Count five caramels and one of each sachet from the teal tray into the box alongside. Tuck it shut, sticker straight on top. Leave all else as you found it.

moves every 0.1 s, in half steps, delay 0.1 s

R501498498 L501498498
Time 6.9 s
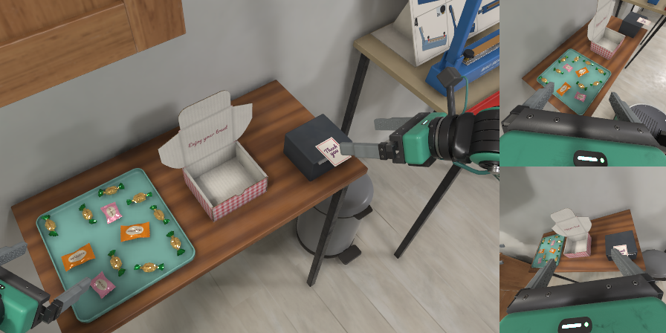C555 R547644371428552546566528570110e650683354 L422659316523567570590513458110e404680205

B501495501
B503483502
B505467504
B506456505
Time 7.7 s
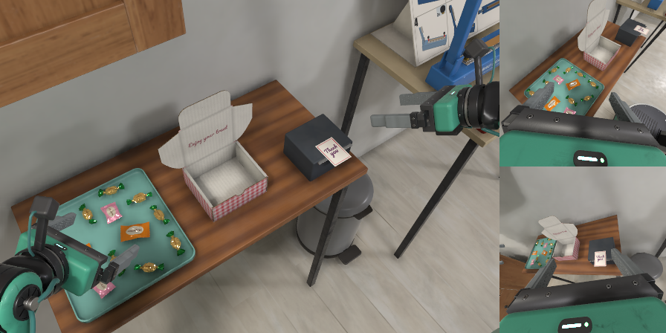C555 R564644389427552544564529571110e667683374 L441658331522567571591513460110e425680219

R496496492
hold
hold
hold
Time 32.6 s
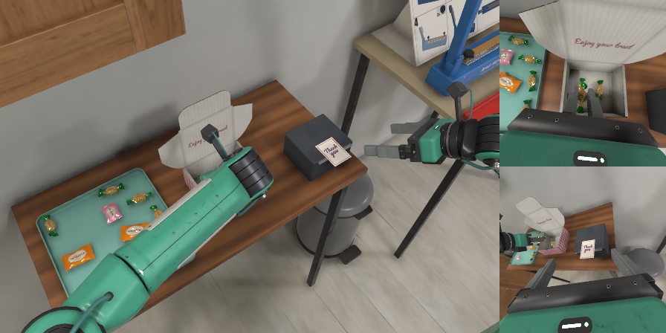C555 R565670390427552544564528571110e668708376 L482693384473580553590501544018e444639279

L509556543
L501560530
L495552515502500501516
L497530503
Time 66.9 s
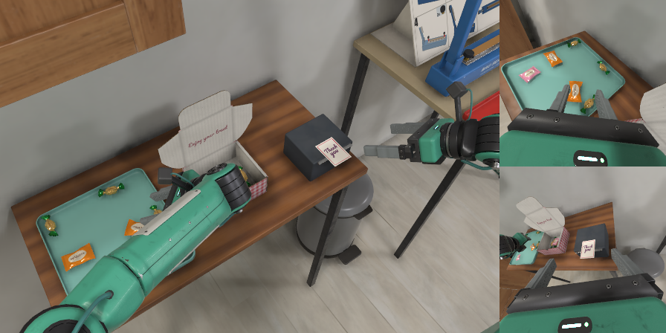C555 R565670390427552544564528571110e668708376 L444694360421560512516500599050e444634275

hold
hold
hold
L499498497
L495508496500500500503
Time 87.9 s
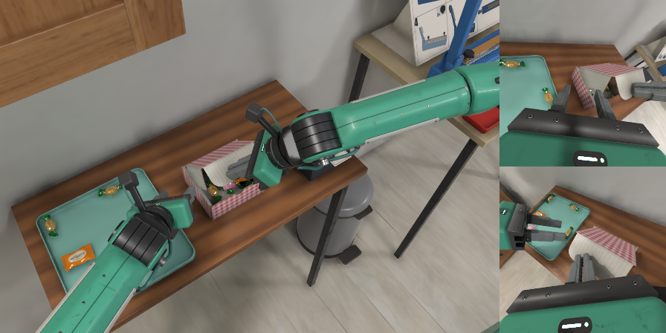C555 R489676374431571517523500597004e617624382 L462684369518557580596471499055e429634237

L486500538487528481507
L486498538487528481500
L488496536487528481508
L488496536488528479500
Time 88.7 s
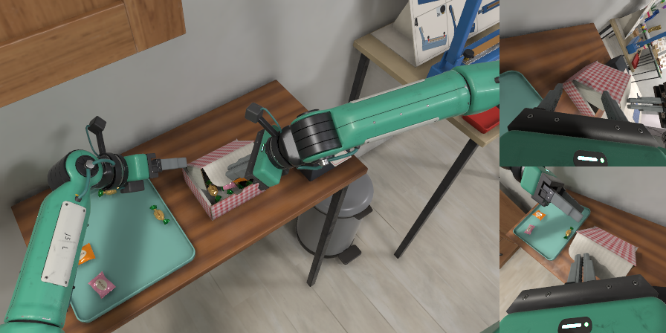C555 R489676374431571517524500597004e617624382 L457684386564558550576441471077e431658265

L549498551
L563498552500502500500
L570498545
L564500537
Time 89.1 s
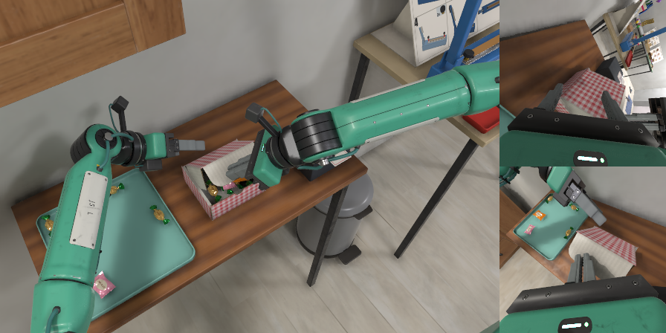C555 R489676374431571517523500597004e617624382 L470684397567557547573440469077e438659278

L548500528e524492531
L523498514e514494515
L506496502
hold
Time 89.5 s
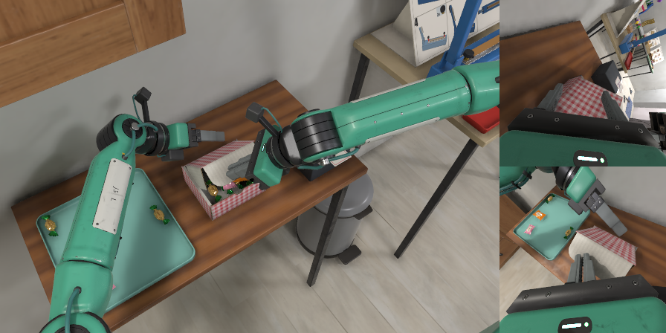C555 R489676374431571517523500597005e617624382 L476684401567558547574440469077e441657282

hold
hold
hold
hold
L506506495500502500500
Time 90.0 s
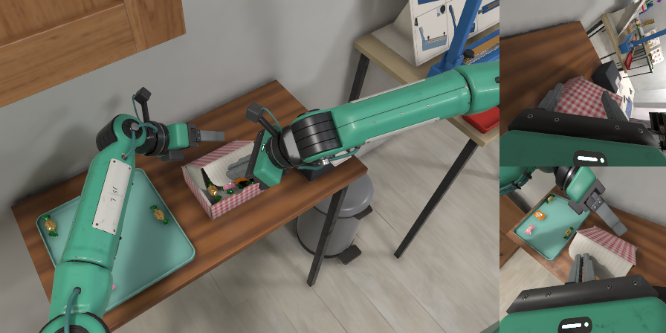C555 R489676374431571517523500597004e617624382 L476684401567557547574440469077e441657281

L508516494
L507520492500502500500
R501500498 L505518491
R501510496500502500500 L504520493
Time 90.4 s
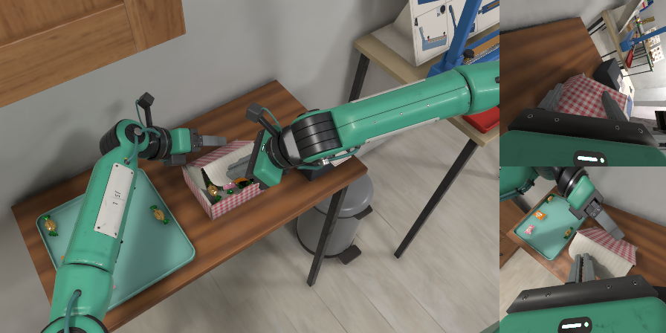C555 R489676374431571517524500597005e617624382 L477688400567557546573440468077e440659281

R501522496500504500500e488500498 L504520495
R497530497 L503514497
R492532498 L502508494
R492532504 L502506494
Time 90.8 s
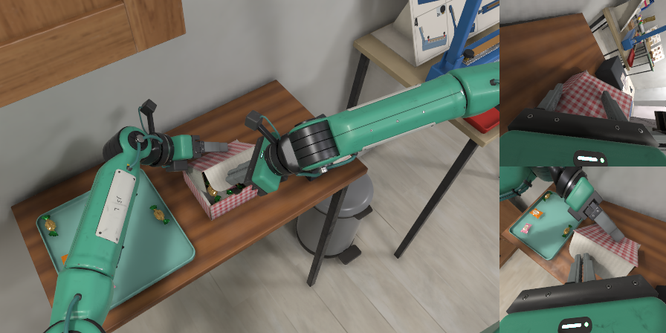C555 R488682373432571518525500597005e615625382 L478691399567557546573440468077e439661280

R493526510 L503504497
R493522510 L503504497
R491522508 L503506497
R494518505 L503510497
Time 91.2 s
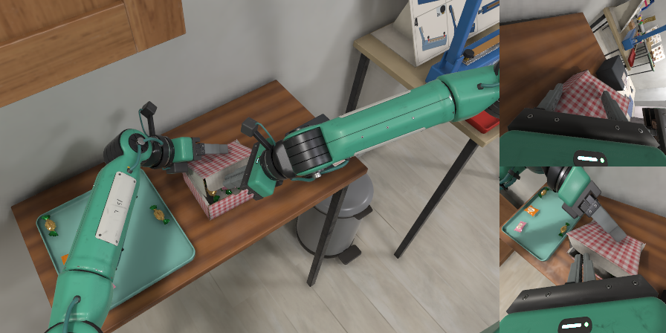C555 R486688376432571518525500597004e613628384 L477692399567557547573440468077e439662280

R498516499 L503512497
R501516496 L503512497
R503514497e494502500 L503512497
R504512495e494502500 L503512497
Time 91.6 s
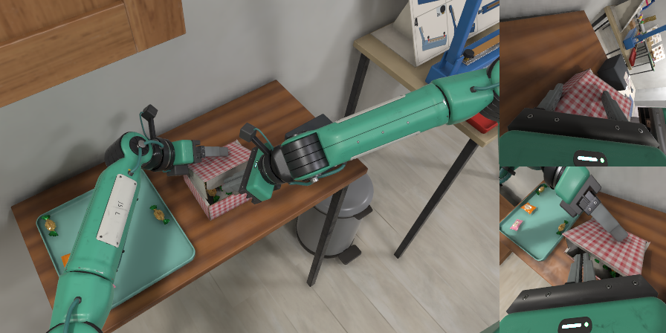C555 R486692375432571518525500597004e612629384 L477695399567557547573440468077e439663280

R505510491 L503512497
R505508491 L503512499
R507506492 L503512499
R508506488 L503514497
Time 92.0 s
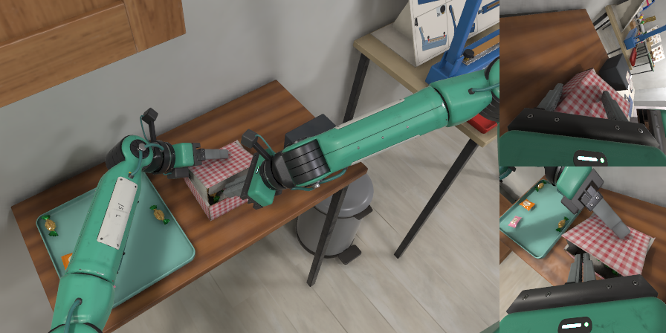C555 R487694374432571518525500597004e612630385 L477697399568557547573439468078e439664280

R511502485 L503516497
R511498485 L503516499
R512494483 L502514501
R517490474 L502514501
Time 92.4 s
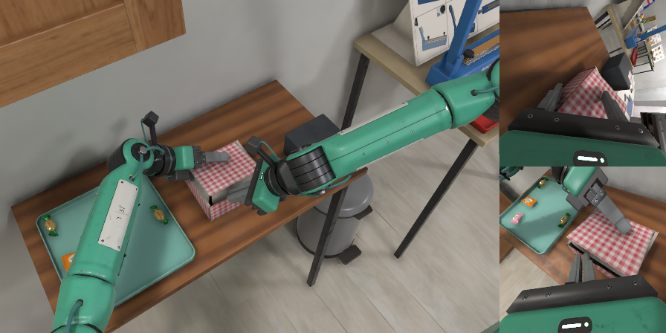C555 R490695370432571518525500597005e613630385 L477699399568557546573439468077e439666280

R523490467e508486494 L499512502
R522488469 L500512500
R516488476 L500510500
R509492486 L500510500
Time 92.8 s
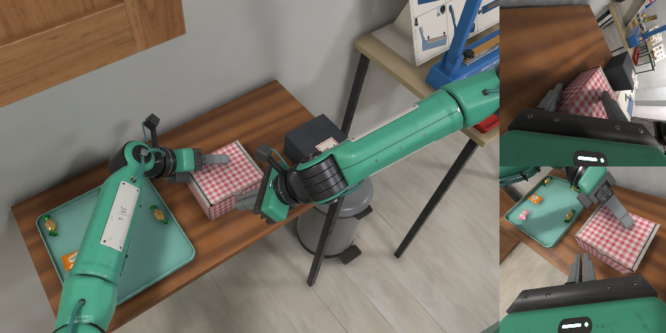C555 R494692364432571518525500597005e615627384 L477702399568557546573439468077e439667280

L500508500
R501498498 L501508498
hold
L501508498
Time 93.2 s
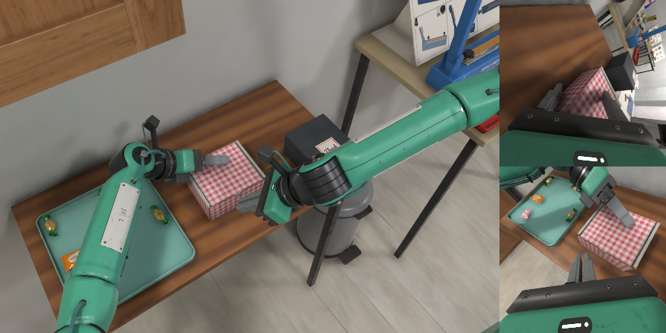C555 R494692364432571518525500597005e615627383 L477702399568557547573439468078e439668280

L500506500
L496492499
L490474499
L486452498
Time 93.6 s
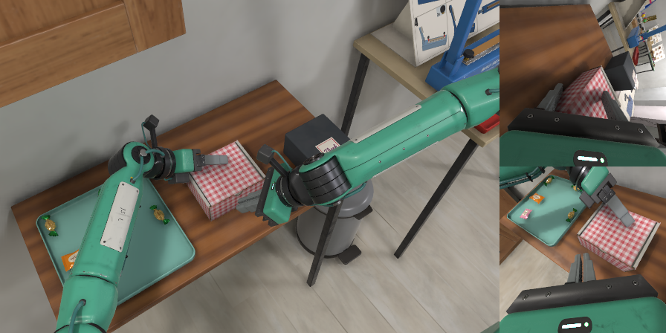C555 R494692364432571518525500597005e615627383 L476701399568557546573439468077e439667280

L485440495
L489450496
L492468499
L496484499
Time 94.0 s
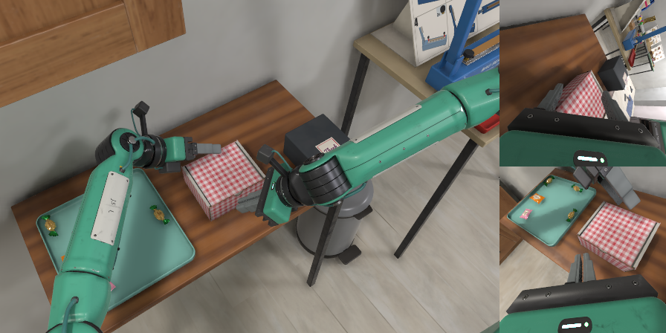C555 R494692364432571518525500597005e615627383 L473691399567558546573440468077e439662280

hold
hold
hold
hold
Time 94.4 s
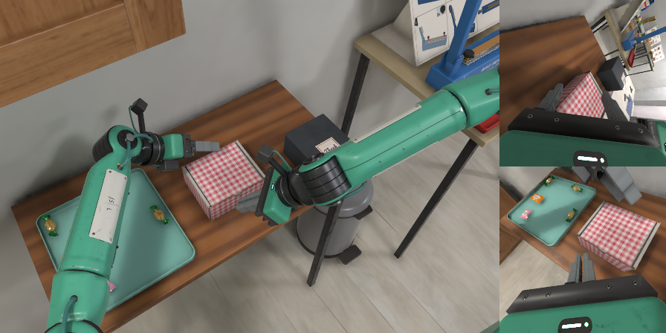C555 R494692364432571518525500597005e615627383 L473690399567558546573440468077e439662280

R514498502494508505504 L498496493507506504492
R525496506487516508509 L492492485514512509480
R535494509480520510500 L490490480519516512500
R541494511477522512506 L486488477522520516487
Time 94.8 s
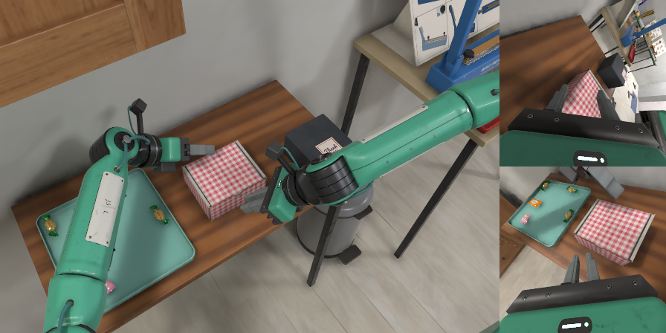C555 R498692365430569518534511593014e622630385 L471689396568557546574448457057e437662278

R543494511477522514500e555526511 L485488476524520516500e490500484
R543494511475524513506 L486488477524520516488
R543494511475524513500 L485488474522520516500
R543496511477522514506 L487490475522520516487
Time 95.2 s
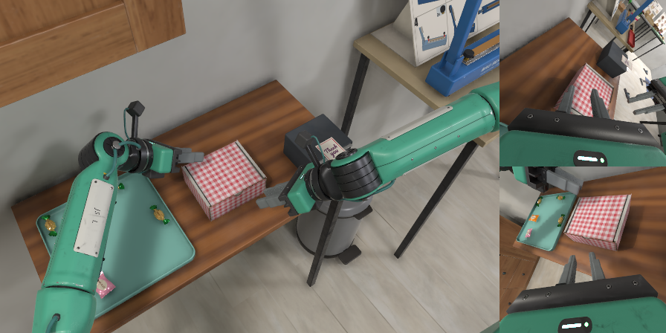C555 R508690368426565518548532582026e635637387 L468687391567557546571466438032e434662273

R543496511477522512500 L486488477522520516500
R542494513475524511505e551524497 L485488476522522516489
R542494513475524513500e552524496 L485488476524522516500
R539494515477524512506 L486488477523518514494
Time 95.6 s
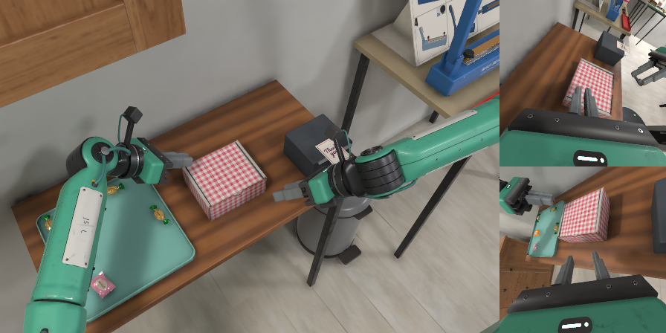C555 R517690371423561520557551565037e647643387 L464685386568558546563488423007e432664268

R541494515477524512500 L490490480519516512500
R541496515477522514504 L490494484514512509500
R541494517477522514500 L496494492507506504500
R539494517475524511500
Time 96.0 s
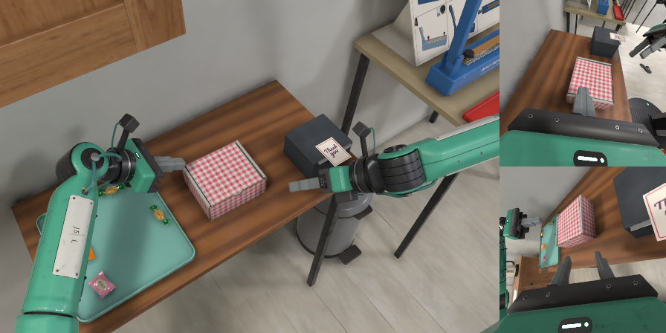C555 R526689375421557523561567543047e659650385 L462683383568557546556500417000e431664266

R538494518475524511500e545518485
R538496518477522514500e548520482
R540494519477522514500
R539494521475524511500
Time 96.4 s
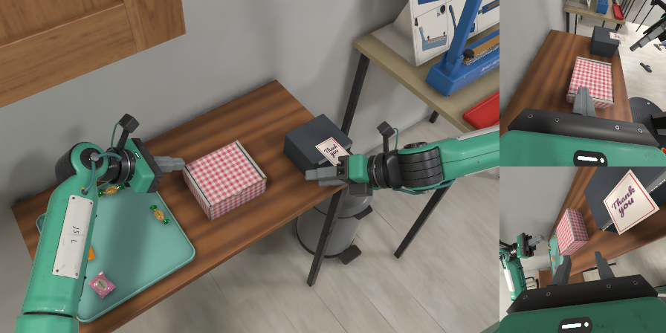C555 R535688379420554526559579519047e670655381 L462683383568557546556500417000e431665266

R539494523475524511500
R537496522477524514500
R537496522477524514500
R537494522477524512500
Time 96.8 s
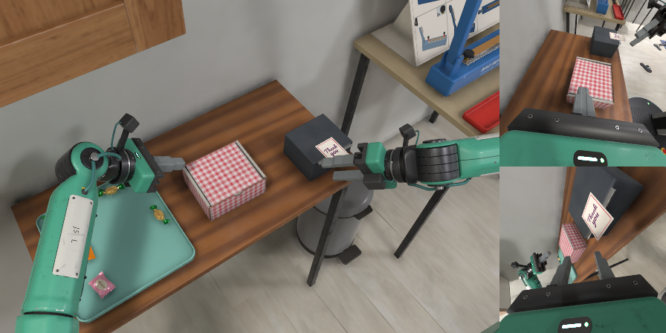C555 R544687385420551531552585493047e680660376 L462683384568557546556500417000e431665266

R537494522477522512500
R538496525475522513500e536510474
R538494525477524514500
R537494522477524512500
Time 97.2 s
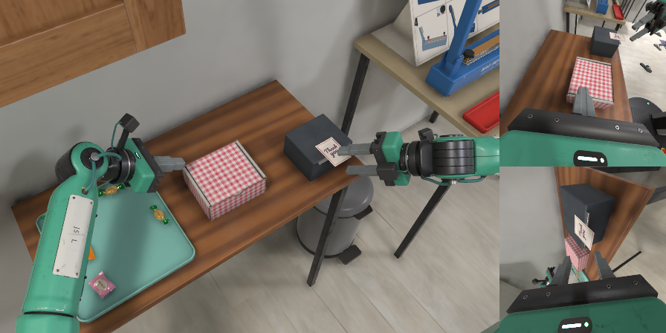C555 R552686391421549536540586469047e688663370 L462683384568557546556500417000e431665266

R530496518481518508500
R521496513487514506500
R511496506492508504500
R504498501
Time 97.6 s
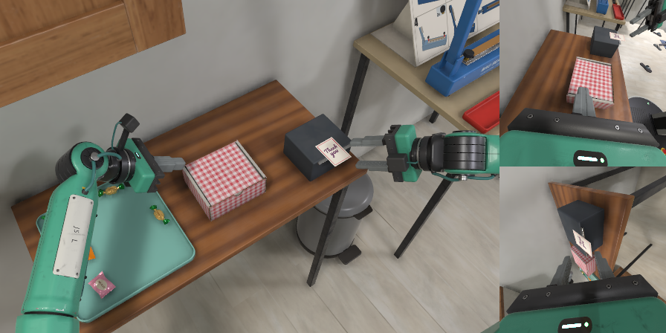C555 R557686394422549539531584455047e692665367 L462683384568557546556500417000e431665266

hold
hold
hold
L501498496
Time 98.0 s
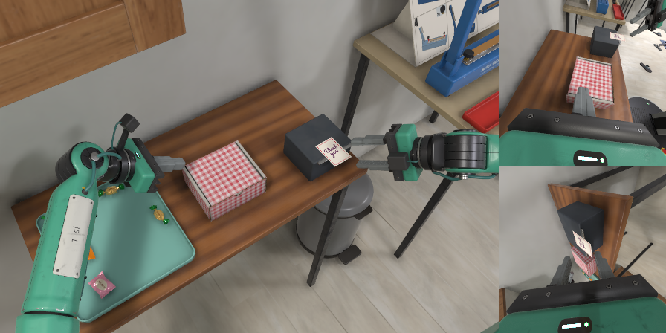C555 R557686394422549539531584455047e692665367 L462683384568557546556500417000e431665266

R499498496
R497498495
hold
hold
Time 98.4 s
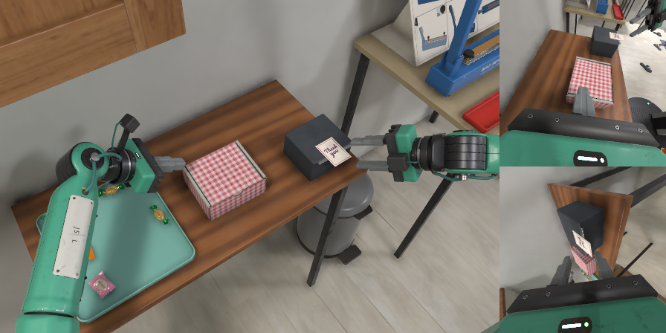C555 R557686394422550538531584455047e692665367 L462683383568557546556500417000e431665266

hold
hold
hold
hold
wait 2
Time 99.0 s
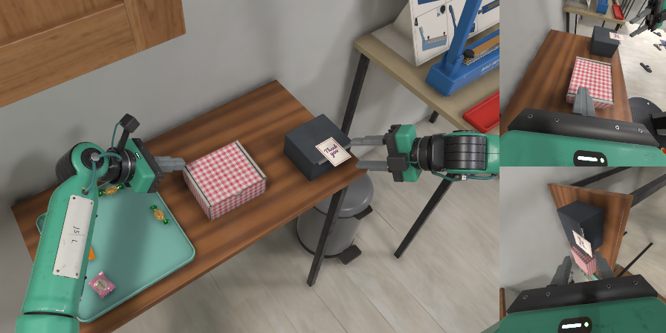C555 R557686394422549539531584455047e692665367 L462683383568557546556500417000e431665266

hold
hold
R486508504
R472518510
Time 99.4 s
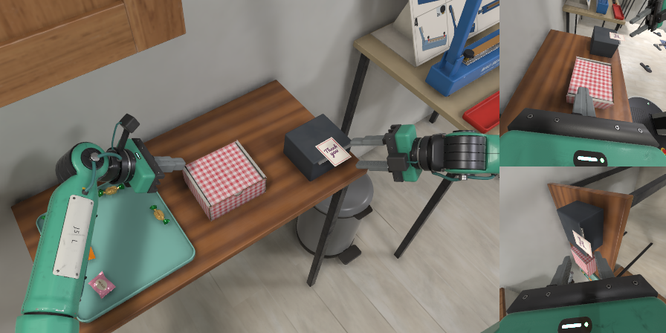C555 R556686394422549539531584455047e691665368 L462683383568557546556500417000e431665266

R467522511500498500500
R472520510
R484512503
hold
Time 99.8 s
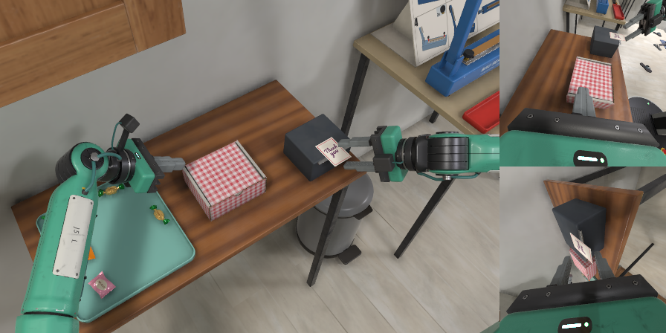C555 R550691397422550538531584455047e686665372 L462683384568557546556500417000e431665266

hold
R501498498502500501460
R500498500502500501460
R501498498500500500460
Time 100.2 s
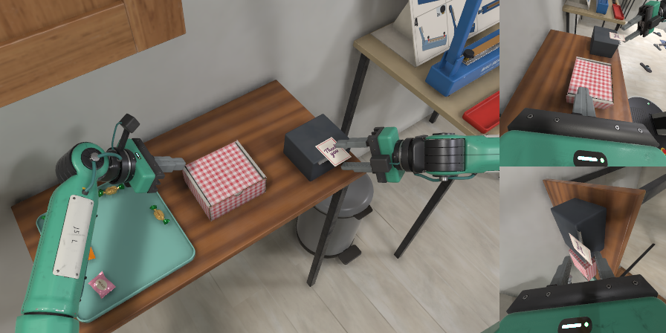C555 R550692397422549538531584455032e686665372 L462683383568557546556500417000e431665266

R497496501500500500478
hold
hold
R501494496
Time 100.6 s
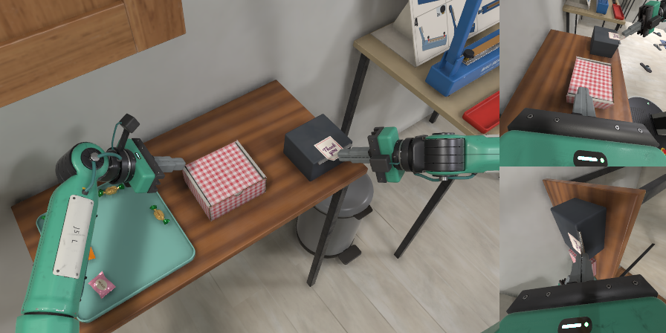C555 R550692397422550538531584455000e686665372 L462683384568557546556500417000e431665266

R507480492
R508466488
R511458485
R509458484e504484495
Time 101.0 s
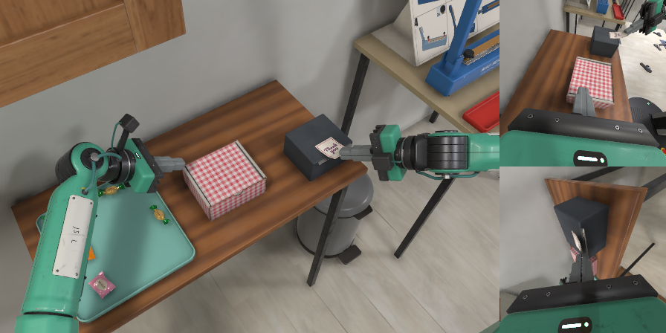C555 R551687395422549538531584455000e687664371 L462683383568557546556500417000e431665266

R509462486
R508466488
R504478493
R501490496
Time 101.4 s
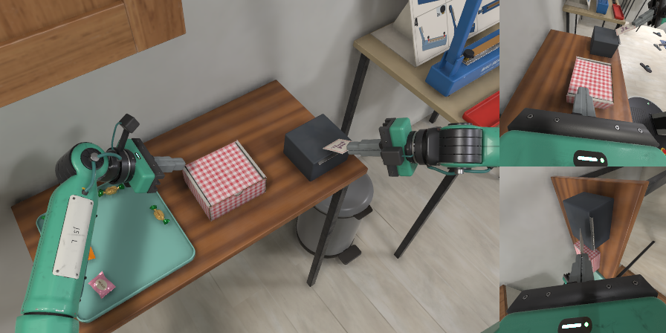C555 R553679393422549538531584455000e688662370 L462683383568557546556500417000e431665266

hold
hold
R470500495
R438500491500502500500
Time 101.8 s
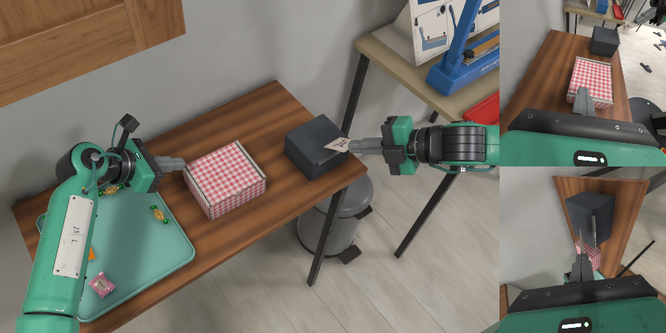C555 R552679393422549538531584455000e686661372 L462683383568557546556500417000e431665266

R413500489
R402500485502502501500e395468559
R398500484502504501500e382468555
R398498484e377492549
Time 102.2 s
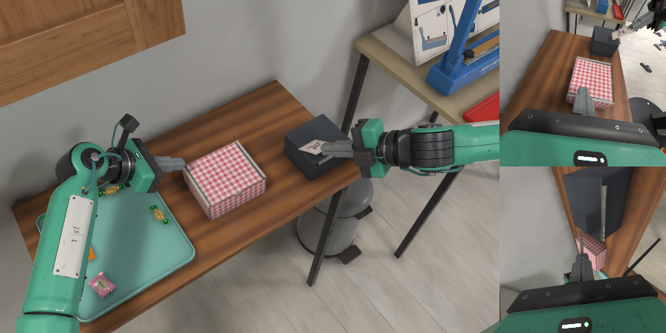C555 R532680391422549539531584455000e664654384 L462683384568557546556500417000e431664266

R398498484500502500500e379522545
R400500485499502502500e377548538
R398500484e377560530
R399502487502502501500e372572520
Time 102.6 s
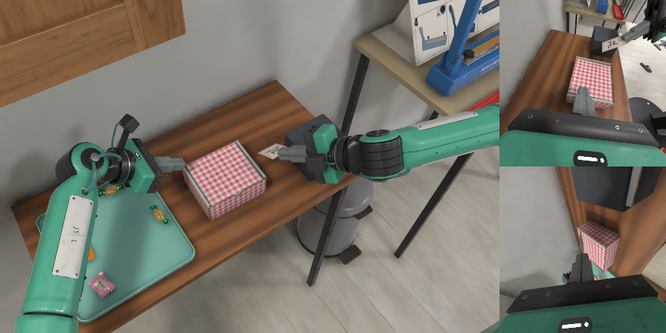C555 R509680388423550540530584454000e637662393 L462683383568557546556500417000e431665266

R403504488502504501500e379576512
R412512487e393568500
R442532490499502502500e428574494
R474546496e467570492 L506498502e504498508
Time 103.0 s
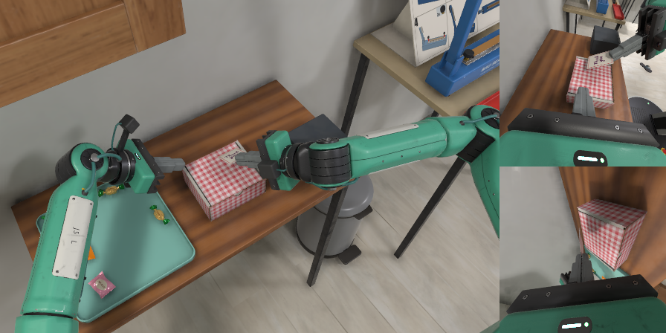C555 R489682385424550542529584454000e615678393 L462683383568557546556500417000e431665266

R494544498e490556493 L527508515
R501530498e498542493 L550516528
R503528499e500540494 L555524532
R502522501e500534494 L545518531
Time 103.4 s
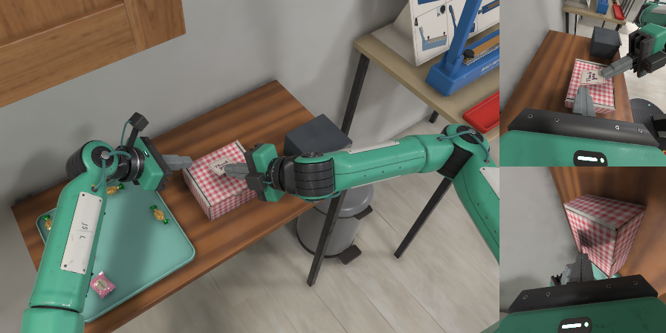C555 R487692385424550542529584453000e613688392 L469686388568557546556500417000e433665271

R501512498 L526510517
L510500503
R501498496
hold
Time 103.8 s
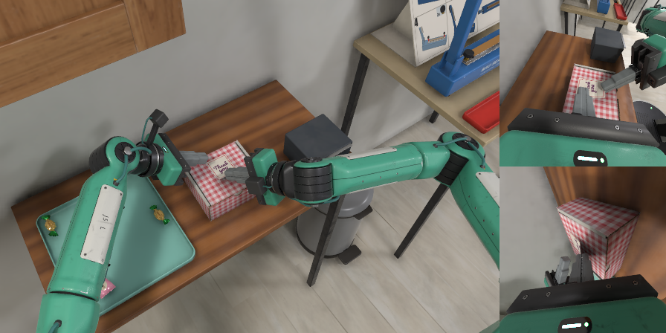C555 R487694385424549542529584454000e613690392 L474688391568557546556500417000e434666273

hold
hold
R504498501
hold
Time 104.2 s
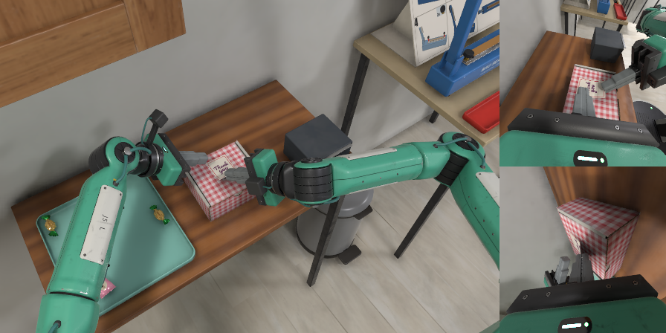C555 R487694385424549542529584454000e614691392 L474688391568557546556500417000e434666273

R502498501
hold
hold
hold
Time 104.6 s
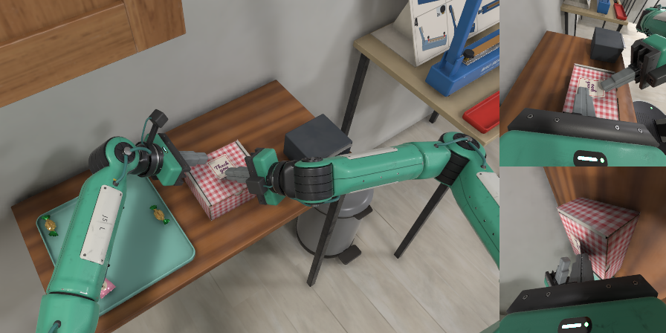C555 R487694385424549542529584454000e614691392 L473688391568557546556500417000e434666273

L523510507
L541522517
L539524517
R503498499500500500514 L528522511
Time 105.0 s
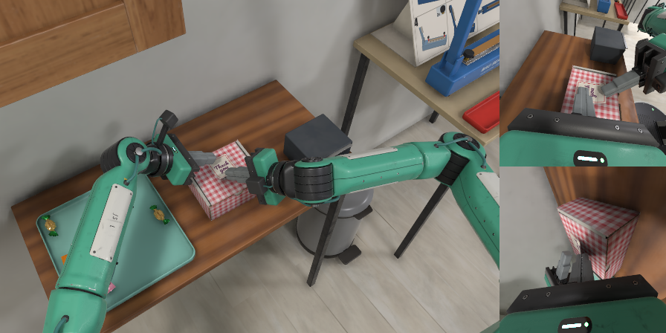C555 R487694385424549542529584454000e614691392 L480692394568557546556500417000e436667276

R501496498500500500509 L515522505
R503492497 L506520500
R523484488 L503510499
R544476480502500501527 L503508497
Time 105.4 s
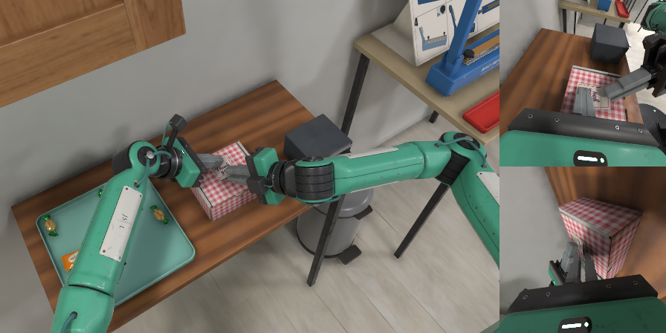C555 R489693384424549542529584454008e615690392 L481695395568557546556500417000e436669277

R560462481 L507508490
R565448487500500500538e548470507 L510508482
R554452494e542466507 L511508478
R539462496 L513510479
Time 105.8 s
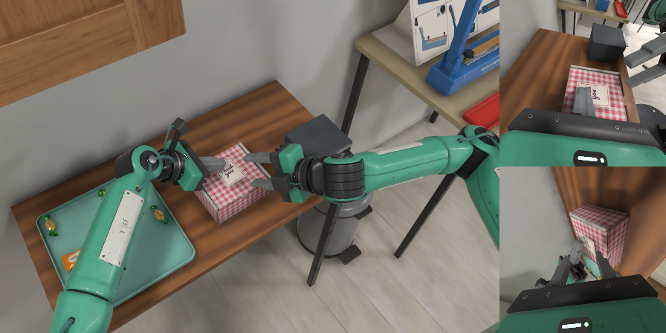C555 R502683381424549542528584454050e625685393 L483695392568557547556501417000e435670274

R521478498 L513510479
L514510477e492494485
L514510477
L514512477
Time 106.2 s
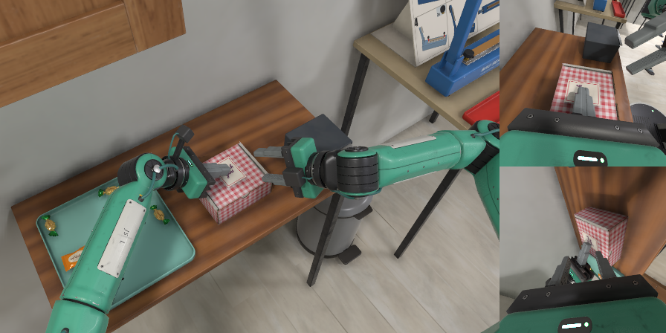C555 R504681381424549542528584454050e627683393 L486695388568556547557501418000e433668270

L514510477
L513510479
L509510486
hold
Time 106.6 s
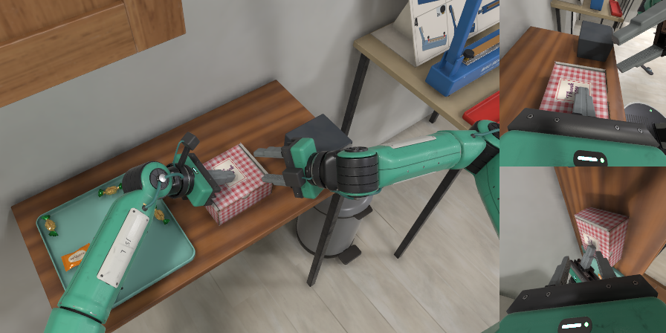C555 R504681381424549542529584454050e627683393 L489696384568556547557501418000e431668267

hold
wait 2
R508494502500500500505 L499484497
R513486506500500500515 L494460492497500501523
R520480510 L483438474
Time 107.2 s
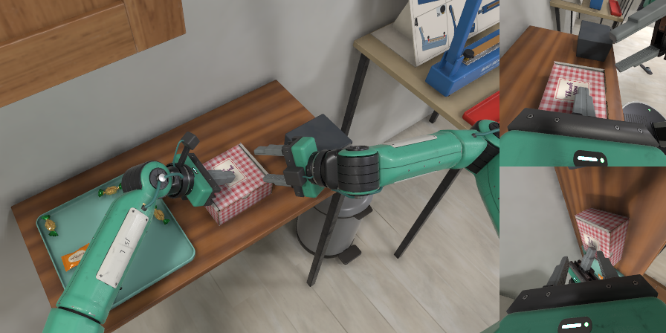C555 R505680382424549542529584454065e629682393 L488692384568557546556500417004e431666267

R524476512500500500511 L468438454500500500540
R525474512 L457444442500500500526
R527474515500500500508 L452452439500502500531
R525476514 L453454437e483480442
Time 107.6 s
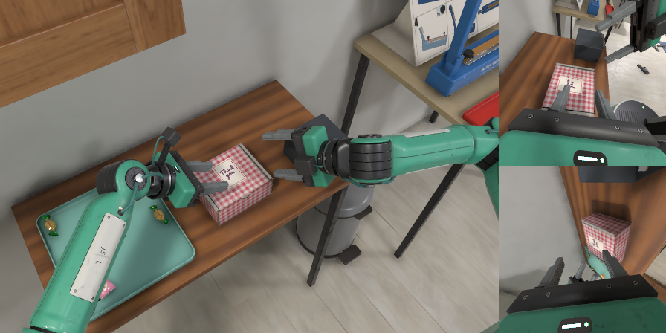C555 R511675386424549542529584454084e635680393 L479680372568557546556500417070e427662256

R522478511500500500504 L456456440500500500518e486480445
R516484509 L465464451e490492459
R513488506 L475474465
L489488482
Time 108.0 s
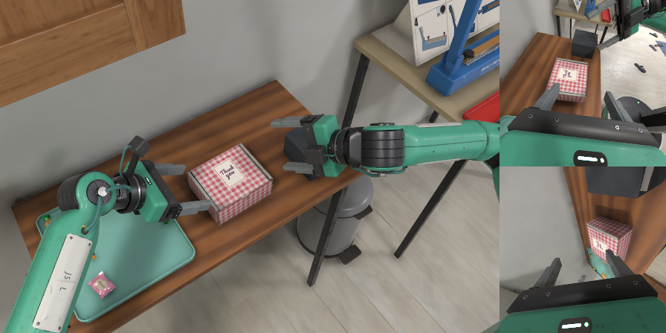C555 R515671388424549542529584454088e638679393 L471672361568557547557500418088e424659245

L497496495
R502498501
hold
hold
